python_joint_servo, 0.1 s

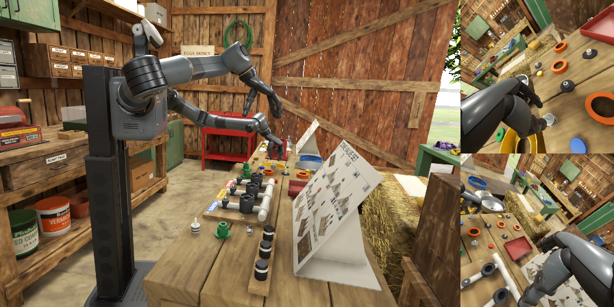R joints 72 88 -48 129 81 -75 53, 540 -191 336, 1 -1 -100, 98 18 0, 96, tips 17 -13 122, 29 106 123, 6 107 125, -18 107 121. L joints 41 47 -43 90 39 -63 39, 688 223 62, -1 1 -100, -100 9 1, 11, tips 17 -27 123, 25 -66 125, 6 -44 75, -13 -40 66. Torso joints 665. Base. Camera 412 -1170 431, 2 97 -25, 100 -1 4
right.servo_j([1.251, 1.530, -0.838, 2.258, 1.409, -1.305, 0.926])
right.gripper.move(0.096)
right.move_thumb(0.017, -0.013, 0.122)
right.move_index(0.029, 0.106, 0.123)
right.move_middle(0.006, 0.107, 0.125)
right.move_ring(-0.018, 0.107, 0.121)
left.servo_j([0.710, 0.822, -0.748, 1.574, 0.677, -1.097, 0.683])
left.gripper.move(0.011)
left.move_thumb(0.017, -0.027, 0.123)
left.move_index(0.025, -0.066, 0.125)
left.move_middle(0.006, -0.044, 0.075)
left.move_ring(-0.013, -0.040, 0.066)
torso.move(0.665)
base.move(0.000, 0.000, 0.000)

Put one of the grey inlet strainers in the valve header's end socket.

left.servo_j([0.705, 0.821, -0.748, 1.573, 0.670, -1.089, 0.686])
left.gripper.move(0.012)
left.move_index(0.026, -0.066, 0.125)
